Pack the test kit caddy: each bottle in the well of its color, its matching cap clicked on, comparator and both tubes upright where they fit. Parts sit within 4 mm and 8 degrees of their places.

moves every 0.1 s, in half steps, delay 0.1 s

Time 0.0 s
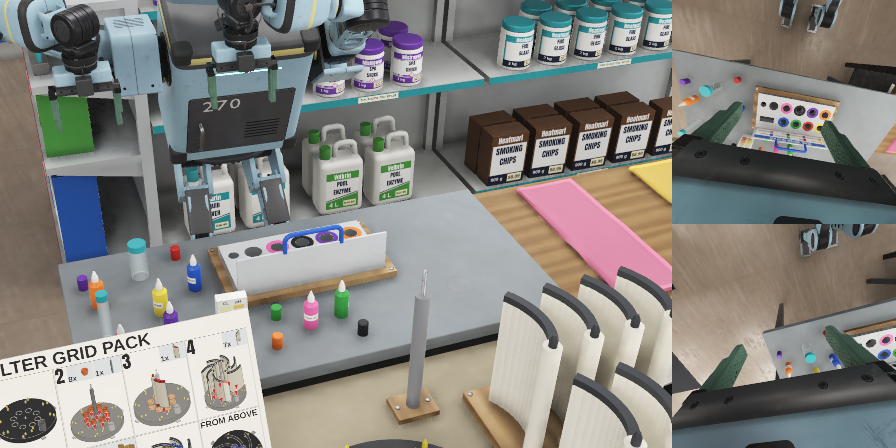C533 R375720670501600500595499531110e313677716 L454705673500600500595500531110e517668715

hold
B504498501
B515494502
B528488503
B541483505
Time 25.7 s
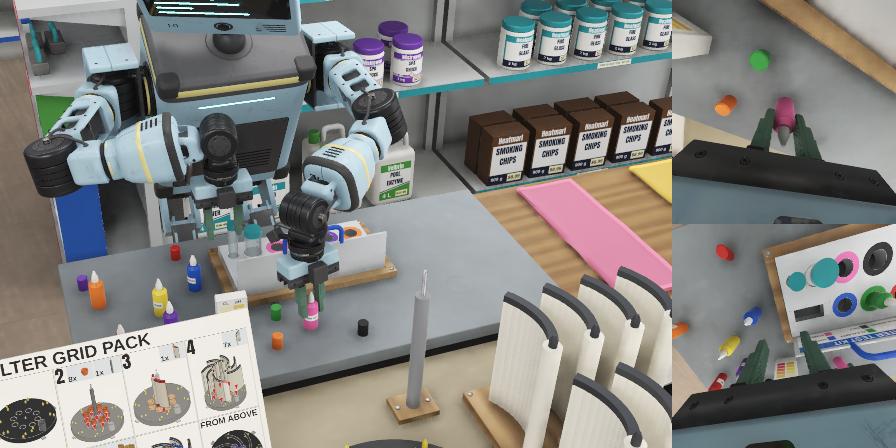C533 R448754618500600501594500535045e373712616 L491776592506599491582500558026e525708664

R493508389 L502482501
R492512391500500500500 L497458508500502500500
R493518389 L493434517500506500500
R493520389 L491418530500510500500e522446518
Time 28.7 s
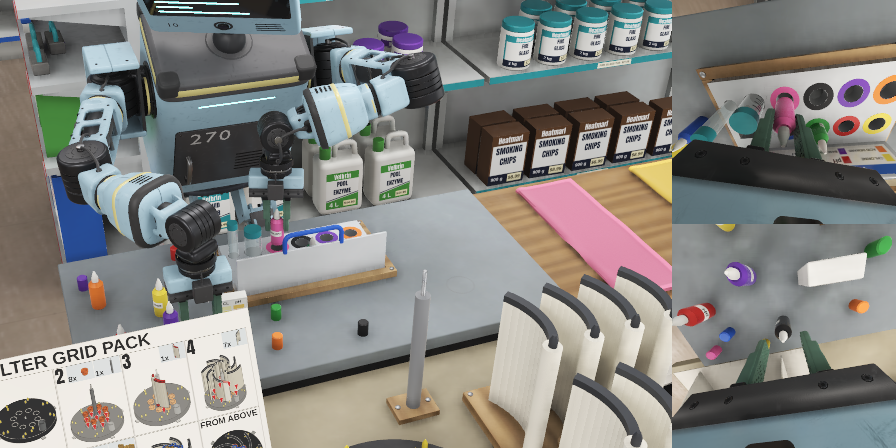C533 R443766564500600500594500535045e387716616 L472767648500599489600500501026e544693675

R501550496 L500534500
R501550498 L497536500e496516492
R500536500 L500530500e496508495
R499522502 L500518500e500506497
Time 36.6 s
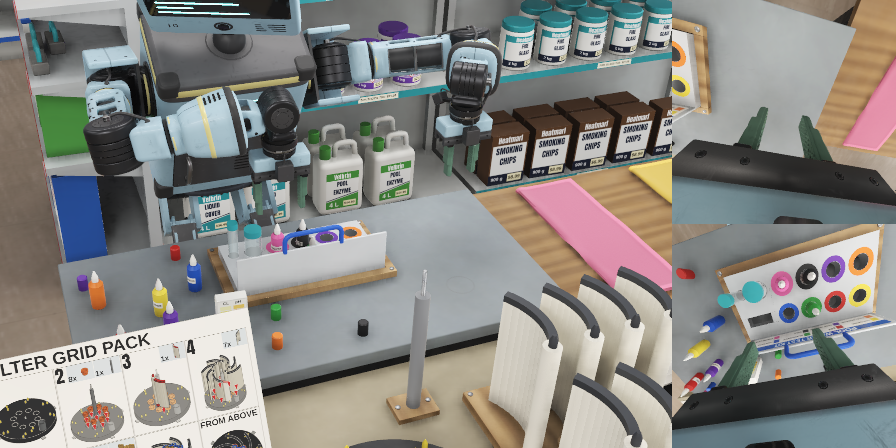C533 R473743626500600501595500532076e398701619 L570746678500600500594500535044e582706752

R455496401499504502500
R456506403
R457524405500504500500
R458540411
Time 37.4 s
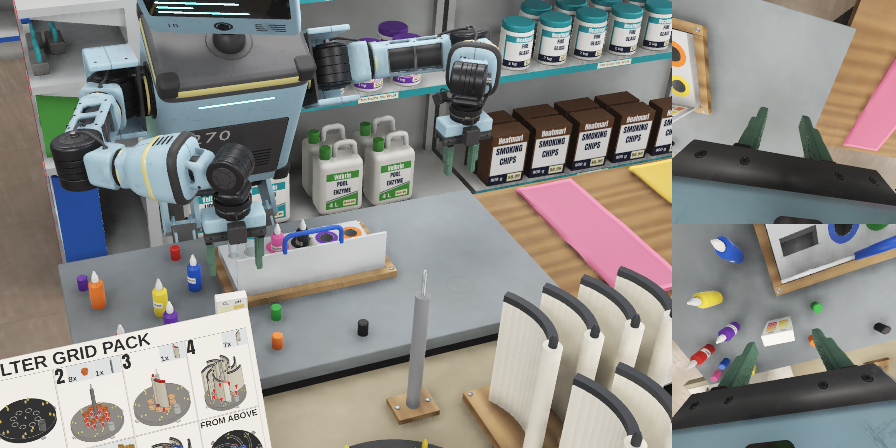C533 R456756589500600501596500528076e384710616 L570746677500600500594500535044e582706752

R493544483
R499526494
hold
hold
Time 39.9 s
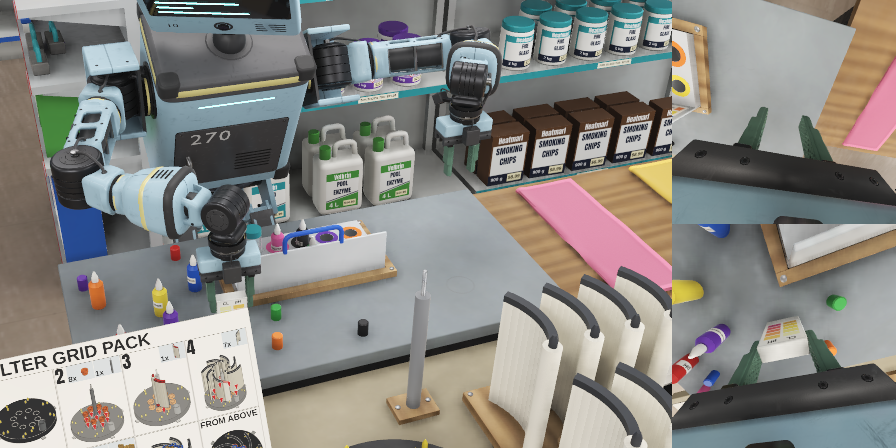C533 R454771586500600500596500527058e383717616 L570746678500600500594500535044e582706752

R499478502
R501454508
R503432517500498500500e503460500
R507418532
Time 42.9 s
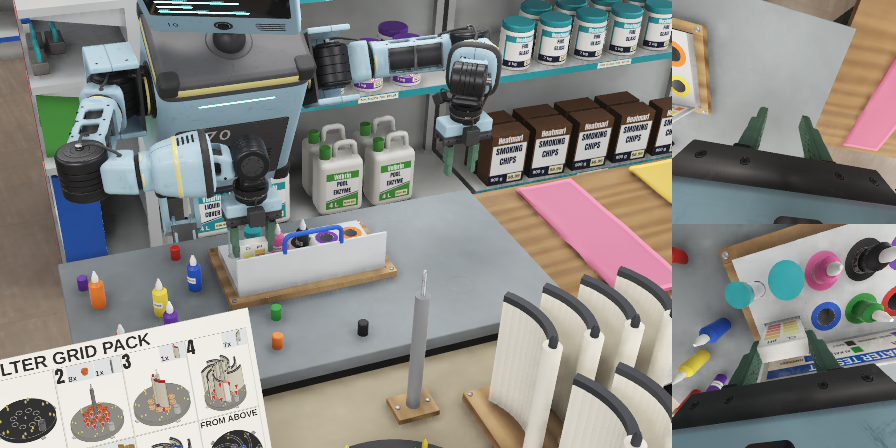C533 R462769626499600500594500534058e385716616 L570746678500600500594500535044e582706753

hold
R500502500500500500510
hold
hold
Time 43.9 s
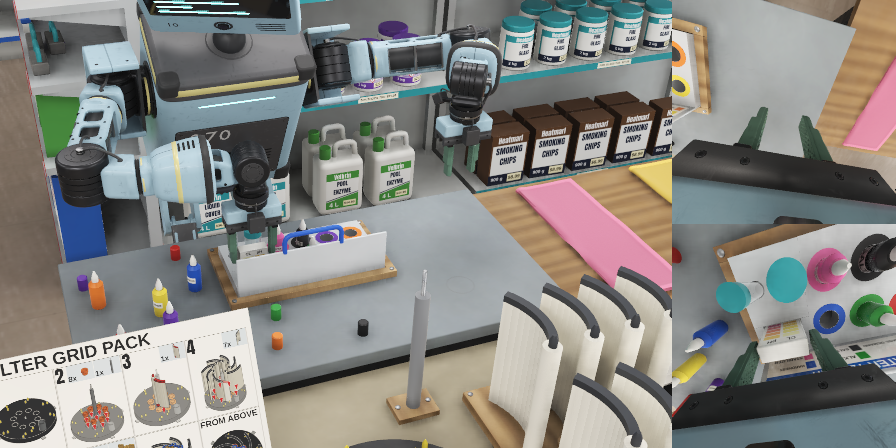C533 R462769625500600500594500534068e385715616 L570746677500600500594500535044e582706753

R489426485
R475434460498500499500
R459454434498500499494
R447476416498500499500e447486502
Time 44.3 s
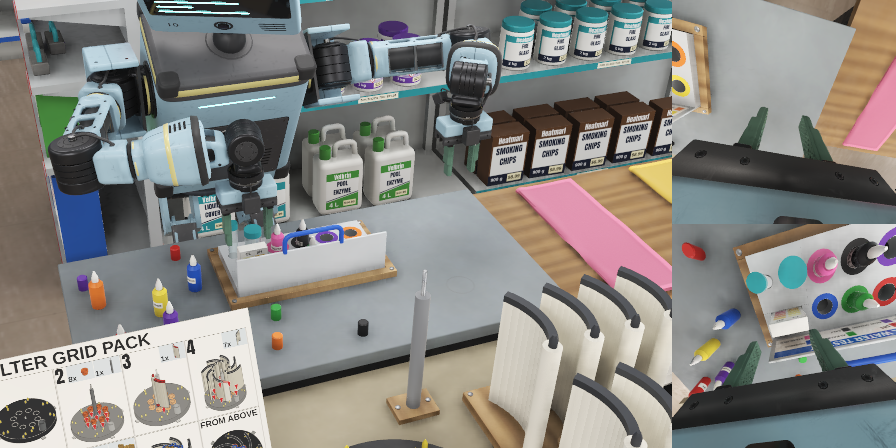C533 R459756621500600500594500534068e382709616 L570746678500600500594500535044e582706753

R441492411496498499494e443490504
R436502410
R433504411496500499494
R430510416496500499500
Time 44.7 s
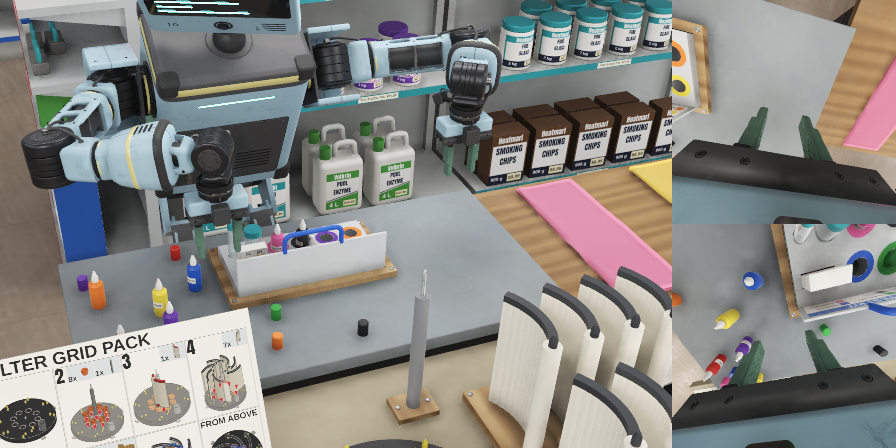C533 R444753600501600497594500535053e367708617 L570746678500600500594500535044e582706753

R427512416494500498494
R424514421
R420514423497500498500
R419514428495500497500
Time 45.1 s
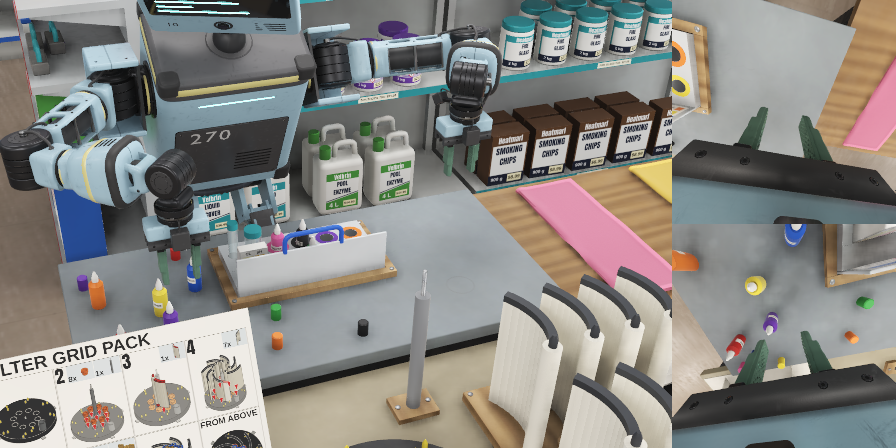C533 R428756582502600494594500535047e357711620 L570746678500600500594500535044e582706753

R418514432494500498500
R425522439496500499500
R437530450
R460530469497500500500
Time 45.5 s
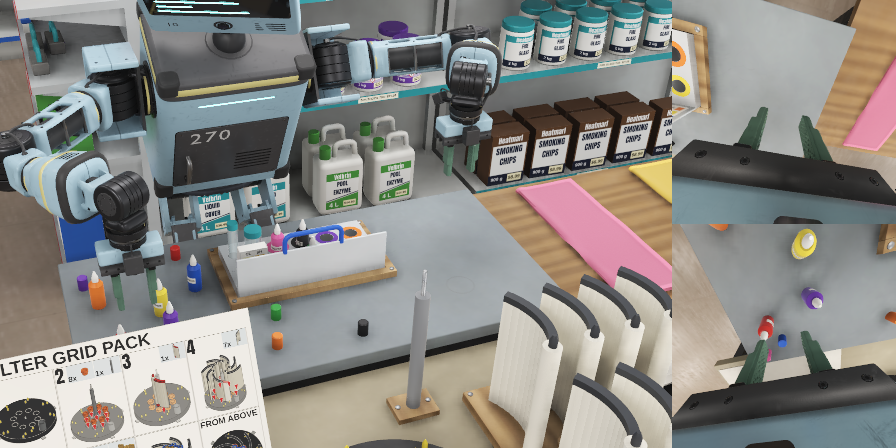C533 R412759570504600492594500535047e350713622 L570746678500600500594500535044e582706753

R480522486
R495510497
hold
hold
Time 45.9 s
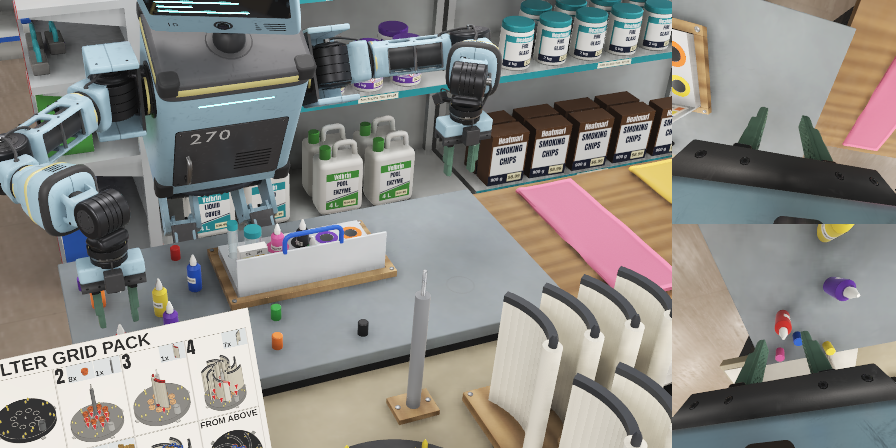C533 R406764565503599490594500535047e348715623 L570746678500600500594500535044e582706753

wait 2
R501508498
R501516498
R501530498e500506500
R501544498e500510500
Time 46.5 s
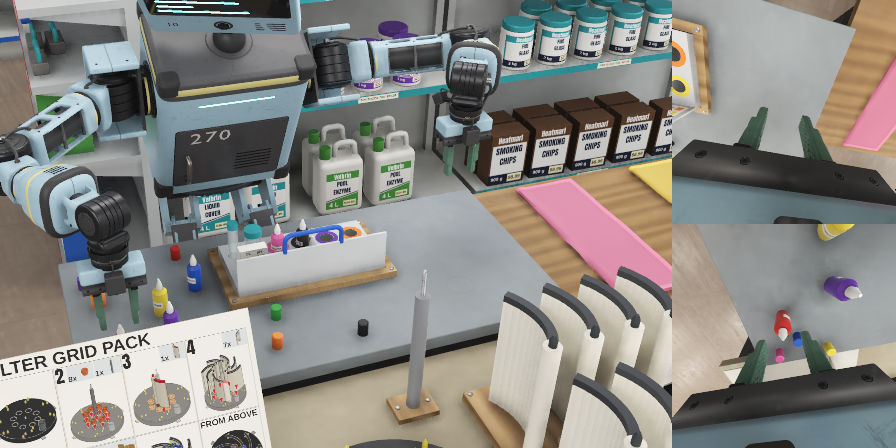C533 R407766565503599490594500535047e348716623 L570746678500600500594500535044e582706753

R500550497
R498550499500500500494
R500536500
R500520500500500500494
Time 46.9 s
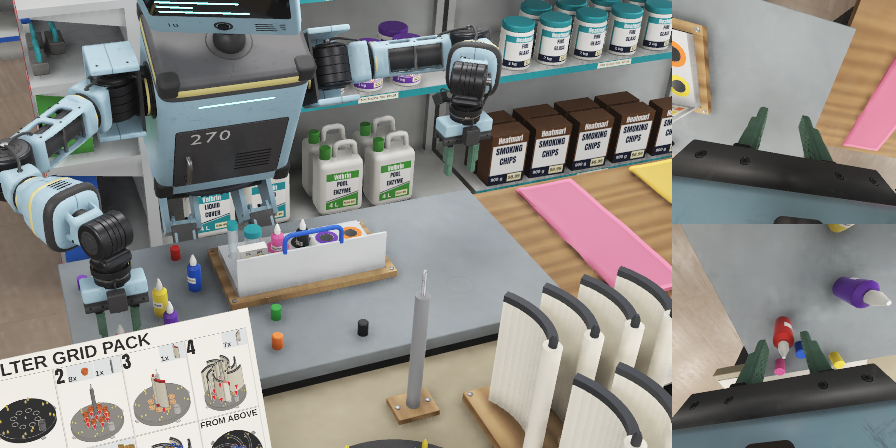C533 R406776565503599490594500535040e348719623 L570746678500600500594500535044e582706752

hold
R500502500
R500500500498500499494
hold
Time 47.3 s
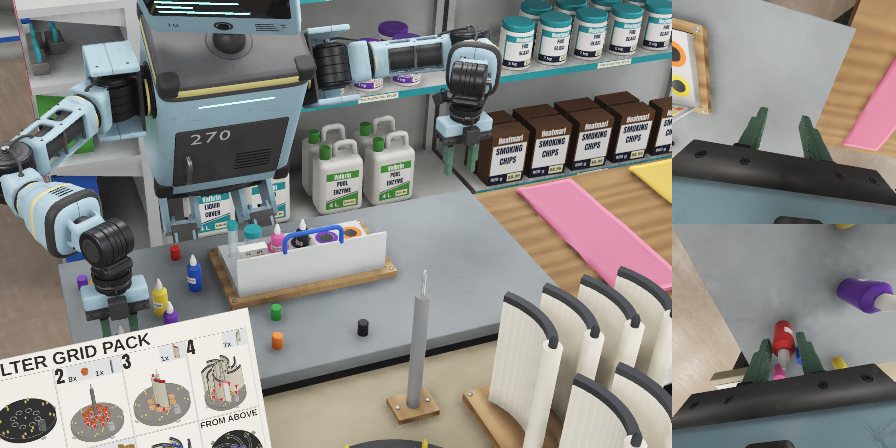C533 R407779565503599490594500535029e348720623 L570746678500600500594500535044e582706753

R500500500500500500494
hold
hold
hold
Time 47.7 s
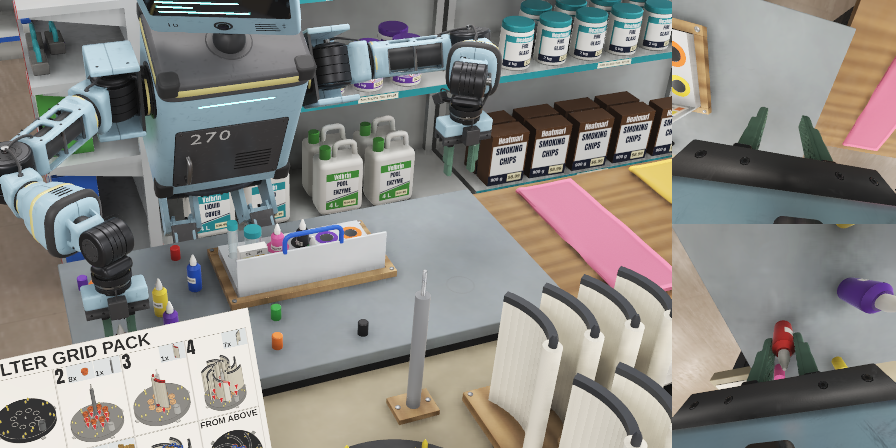C533 R406778565503599490594500535026e348720623 L570746678500600500594500535044e582706752

R500490500500500500494
R502476501
R509452509
R518432520
R535424537
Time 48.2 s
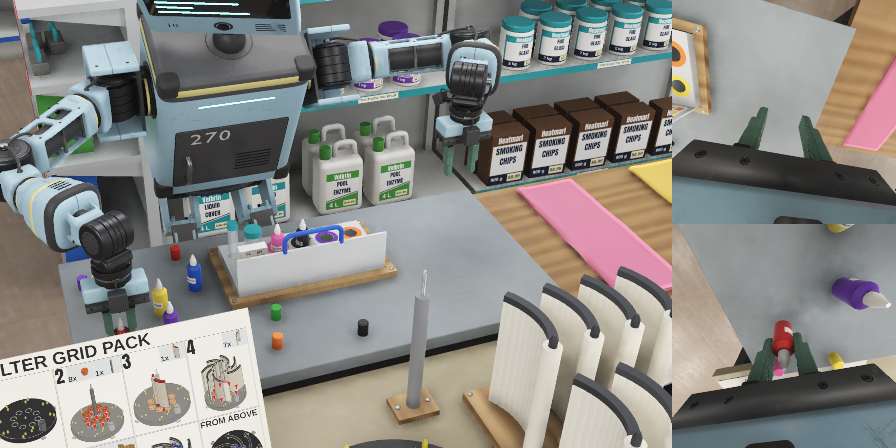C533 R407773565504599490594500535026e348718623 L570746677500600500594500535044e582706752

R550424550
R559432559
R562442564
R569456569e531474490
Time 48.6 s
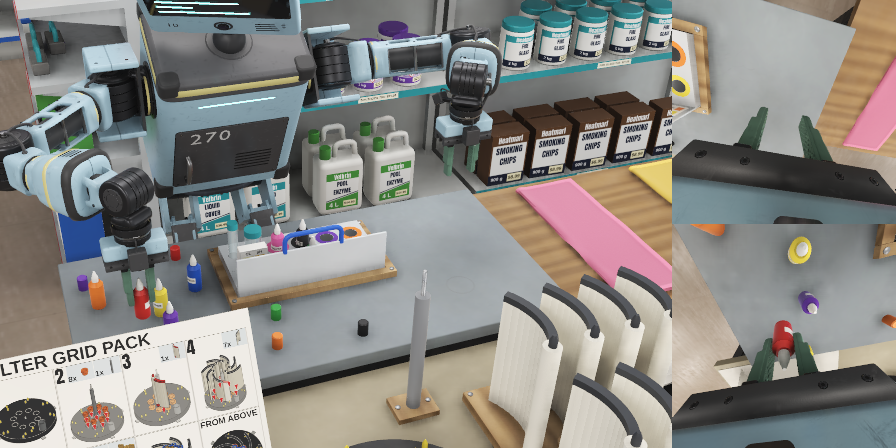C533 R419756577504599490594500535026e352710621 L570746678500600500594500535044e582706752

R575468573e537476489
R578476573
R580476574
R581474572
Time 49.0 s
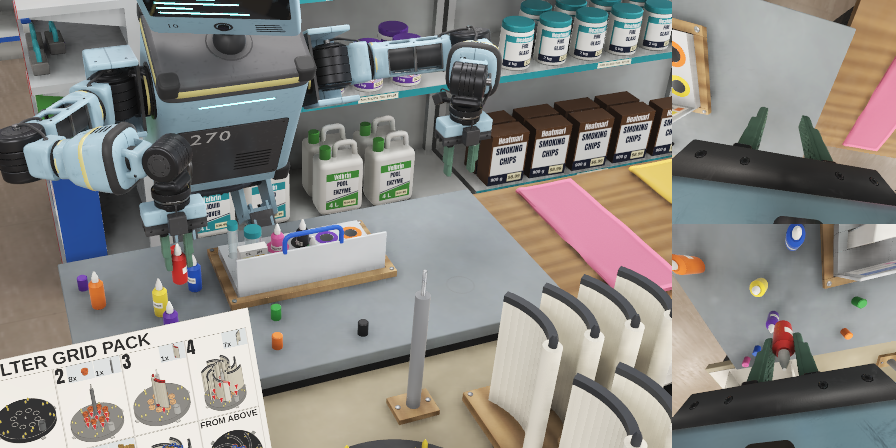C533 R436749593503599490594500535026e362706618 L570746678500600500594500535044e582707752

R581476570
R582476568
R584474568
R586476566
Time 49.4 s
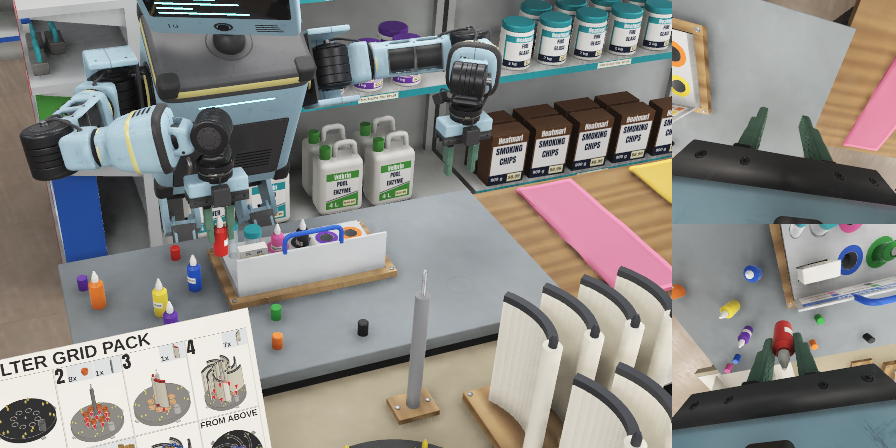C533 R451744606503599490594500535026e374703617 L570746678500600500594500535044e582707752

R587478564e587476508
R588482563e590472515
R591488562
R589504561
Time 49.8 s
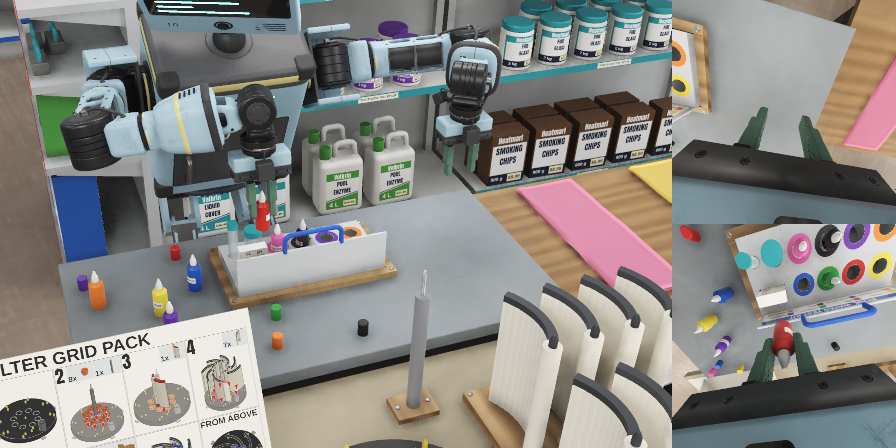C533 R473739622503599490594500535026e398697619 L570746678500600500594500535044e582706752

R587512557
R581536552
R575556546
R567572540
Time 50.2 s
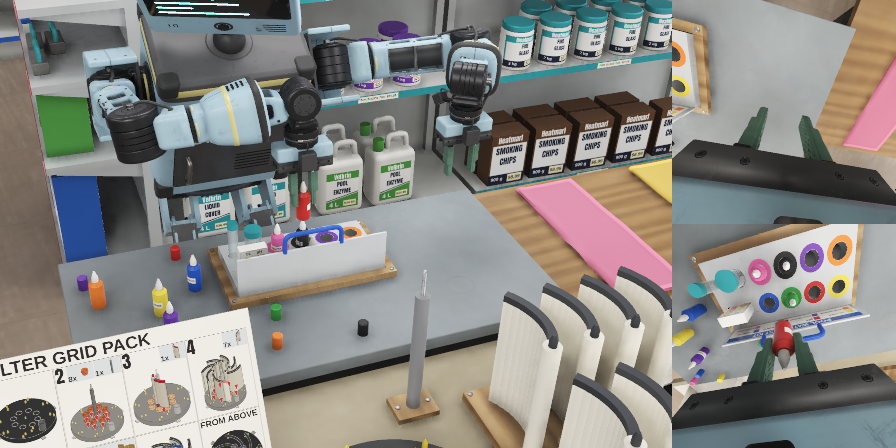C533 R492744634503599490594500535026e417700625 L570746678500600500594500535044e582706752

R559580537
R546584528
R533578519500500500506
R519554511
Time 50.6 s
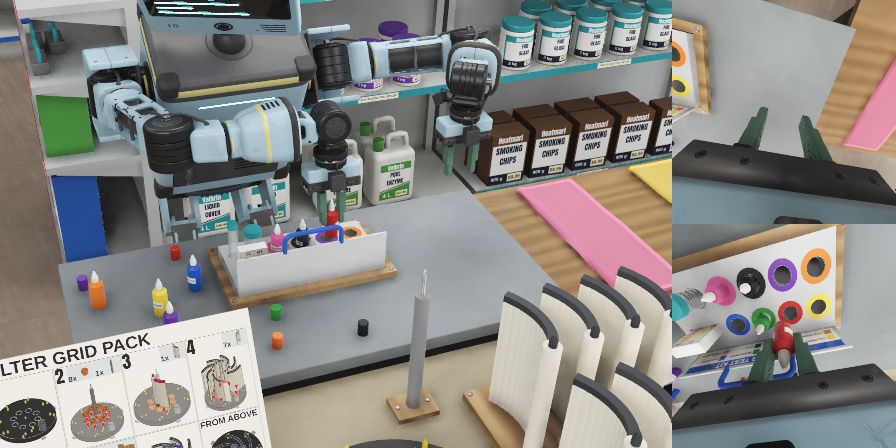C533 R503761641503599490594500535026e427709630 L570746678500600500594500535044e582706752

R508528506
R502512501
hold
hold
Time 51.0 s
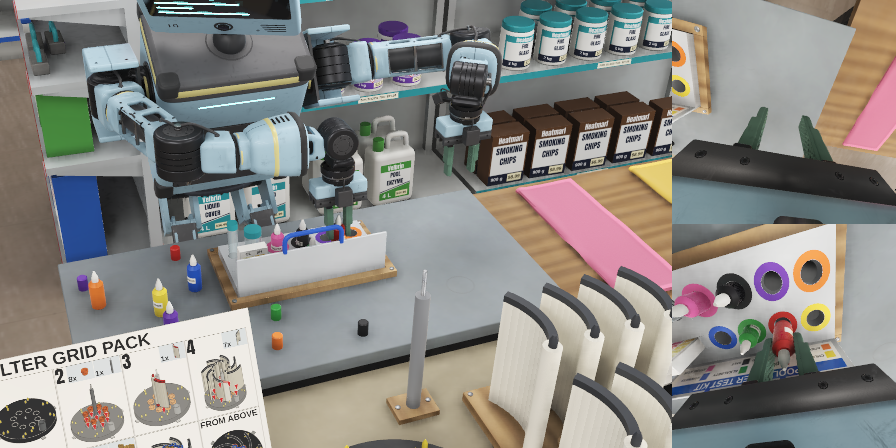C533 R505767642503599490594500535026e428711630 L570746678500600500594500535044e582706752

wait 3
R500502497
R500506497
R500512497
R501518498
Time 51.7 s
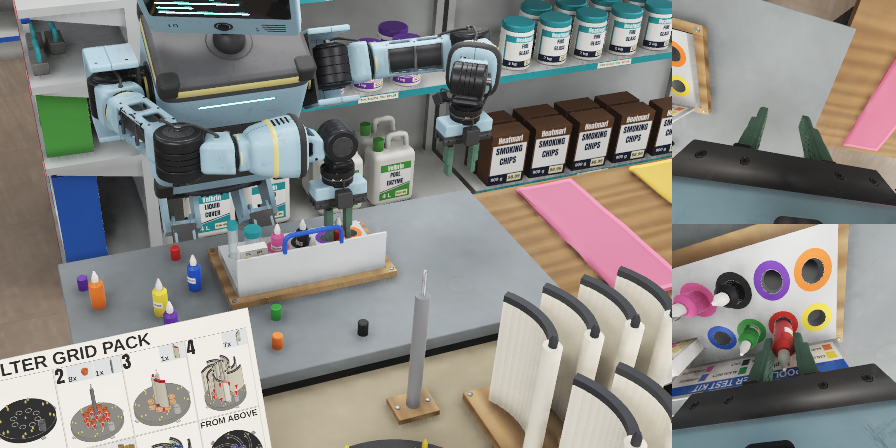C533 R505768641503599490594500535026e428712630 L570746678500600500594500535044e582706752

R500524500
R500530500
R500534500
R500526500
